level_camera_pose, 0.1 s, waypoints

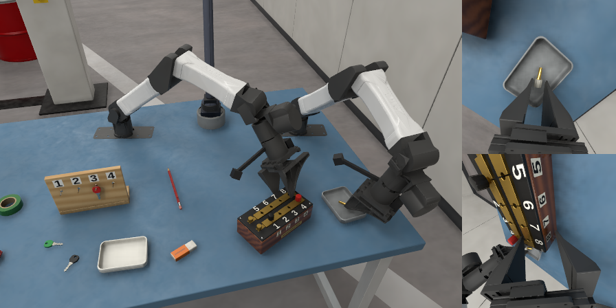R 136 671 651, 47 81 -35, -52 57 63, 60. L 318 700 643, -19 97 18, 68 0 73, 23. Camera 1504, 0 64 77, 100 0 0
R534668413547581465448557563060 L579675411481597518568500573023

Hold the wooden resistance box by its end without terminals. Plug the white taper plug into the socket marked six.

R534669412547581465447557563060 L579677411481597517568501573020
